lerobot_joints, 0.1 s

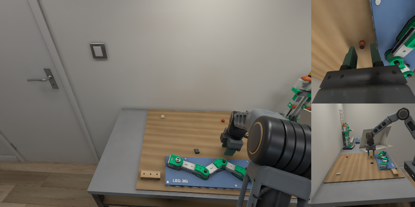R joints 19 25 102 0 53 -104, 491 -150 46, 0 0 -100, -100 9 0, 36. Torso joints 356. Base. Camera 28 173 622, 82 6 -57, 7 -100 0
{"j1.pos": 19.1, "j2.pos": 25.3, "j3.pos": 101.7, "j4.pos": -0.3, "j5.pos": 53.1, "j6.pos": -103.6, "grip.pos": 39, "t1.pos": 356.1, "forward.pos": 0.0, "left.pos": 0.0, "turn_left.pos": 0.0}

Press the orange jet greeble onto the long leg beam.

{"j1.pos": 19.0, "j2.pos": 26.9, "j3.pos": 102.5, "j4.pos": -0.3, "j5.pos": 50.7, "j6.pos": -104.0, "grip.pos": 39, "t1.pos": 356.1, "forward.pos": 0.0, "left.pos": 0.0, "turn_left.pos": 0.0}
